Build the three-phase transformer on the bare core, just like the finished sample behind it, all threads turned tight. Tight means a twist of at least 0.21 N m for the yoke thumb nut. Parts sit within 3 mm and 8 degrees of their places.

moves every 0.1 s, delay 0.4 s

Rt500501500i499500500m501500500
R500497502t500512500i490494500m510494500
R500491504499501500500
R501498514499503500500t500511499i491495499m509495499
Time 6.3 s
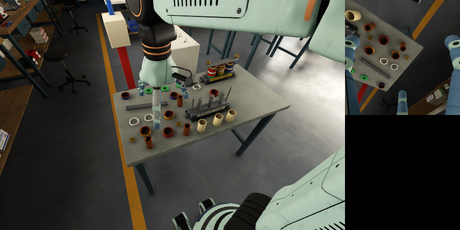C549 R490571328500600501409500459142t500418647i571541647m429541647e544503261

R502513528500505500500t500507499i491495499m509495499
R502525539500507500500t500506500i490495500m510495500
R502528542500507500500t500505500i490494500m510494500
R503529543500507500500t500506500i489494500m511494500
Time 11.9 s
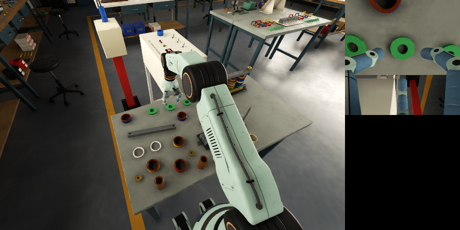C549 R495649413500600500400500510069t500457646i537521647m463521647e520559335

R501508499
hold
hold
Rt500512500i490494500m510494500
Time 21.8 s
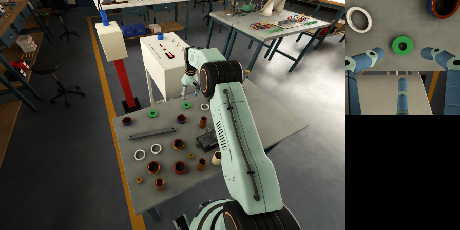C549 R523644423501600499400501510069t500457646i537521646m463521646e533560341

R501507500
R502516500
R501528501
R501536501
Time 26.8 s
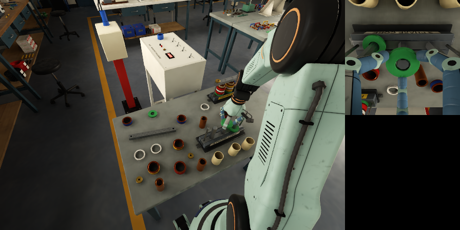C549 R568641362500600500400500509052t500467646i529517646m470517646e551518306

R500515500
R500507500
Ri486490495
hold
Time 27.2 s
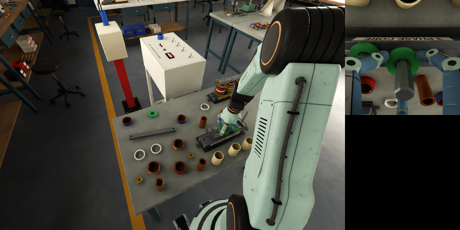C549 R568656362500600499400500509052t500467646i529517646m470517646e553524315

hold
R500500500t500506499i493495498m508496498
Rt500501500i500501500m500500501
R500492500t500498500i502501500m498501500
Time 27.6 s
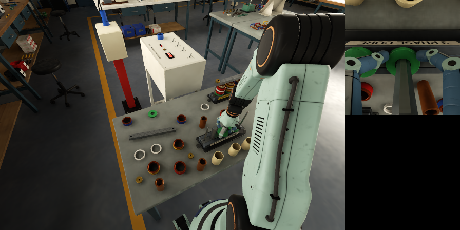C549 R568659362500600500400500509052t500467646i530517646m470517646e553525316

R500482500t500496500i503502500m496502500
R500468500t500492500i506503500m494503500
R499457501t500493500i505503500
R492453503
R483454507m498501500
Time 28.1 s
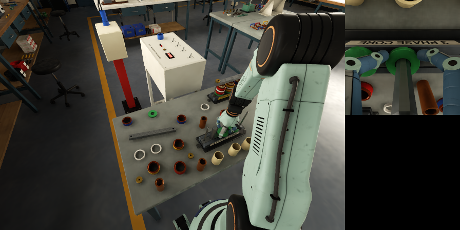C549 R568657362500600500400500509055t500465646i531518646m469518646e553525315

R469468513
R457483518
R452497520
R451504521
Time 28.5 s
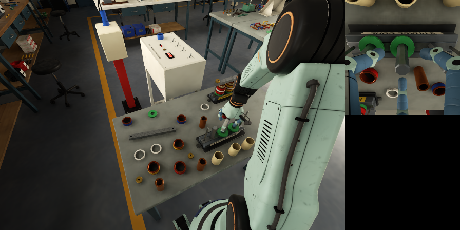C549 R566638363500600500400500510068t500458646i536521646m464521646e548515302

R451508520
R450509520
R451508520
R451508521
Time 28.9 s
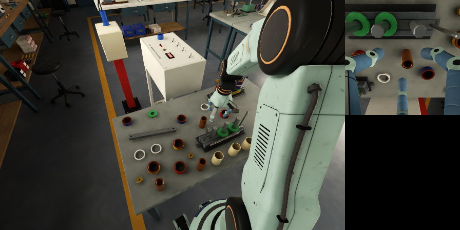C549 R548632370501600500400501510069t500457646i537521646m463521646e541516304

R450508521
R451507520
R452507519
R451508519
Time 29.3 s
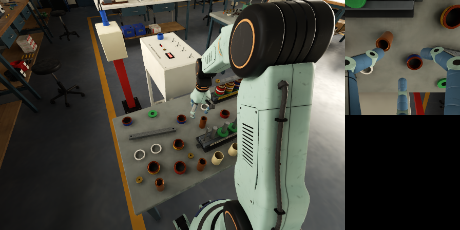C549 R526635379501600500400501510069t500457646i537521646m463521646e533523312

R451508520
R452508520
R452508520
R451508520
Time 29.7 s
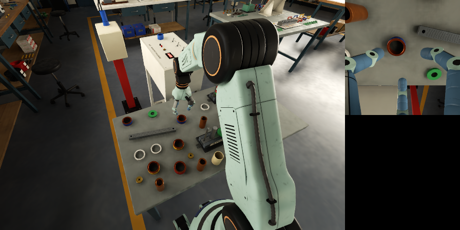C549 R504638388500600500400500510069t500457646i537521646m463521646e524532320

R453508519
R458507517
R469505513
R480503508
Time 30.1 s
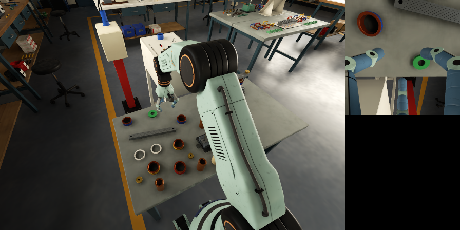C549 R483641397500600500400500510069t500457646i537521646m463521646e513545327

R491502504
hold
R500500500
hold
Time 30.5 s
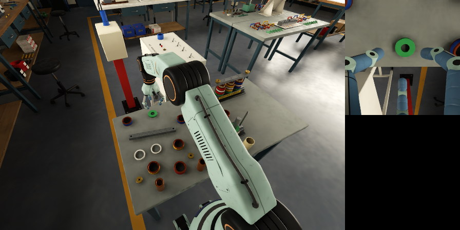C549 R467644404500600500400500510069t500457646i537521646m463521646e506558331

R500501500
R501507501
R502515501
R502528501
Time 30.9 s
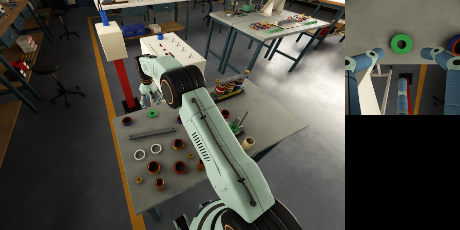C549 R465644405500600500400500510069t500457646i537521646m463521646e505559331

R501537501
R500539500
R500535500
R500527499
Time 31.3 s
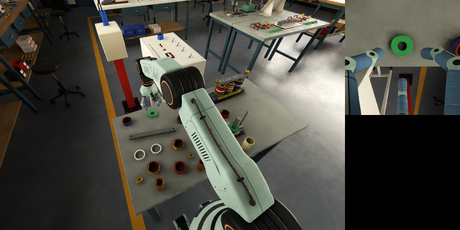C549 R466651405500600500400500510069t500457646i537521646m463521646e505562333

R500517500
R500508500
hold
hold
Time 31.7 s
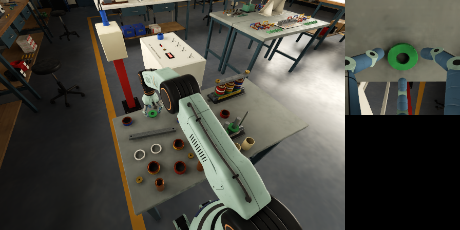C549 R466666405500600500400500510069t500457646i537521646m463521646e504570335

Rt500505500i495497500m505497500
Rt500512500i490494500m510494500
Ri490494500m510494500
Rt500502500i499500500m501499500
Rt500502499i495497499m505497499
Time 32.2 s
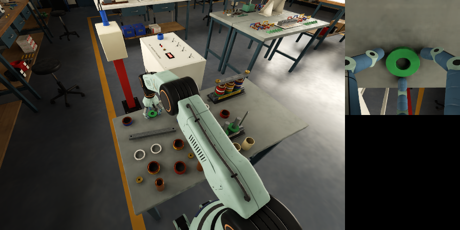C549 R466668405500600500400500510068t500458646i536521646m464521646e504571335

Rt500508497i488493496m511494496
R500499500t500513496i483490494m517491494
R501492499
R505485497m515492495
R518481490t500511497
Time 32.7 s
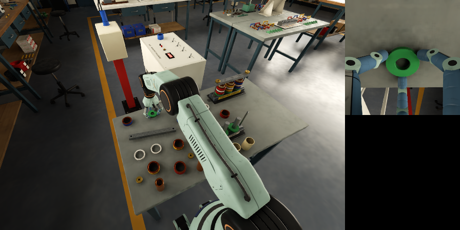C549 R466668405500600500400500510054t500465646i531517647m469517647e504571335

R531480482m514491495
R539478477
R541477476
R542477475
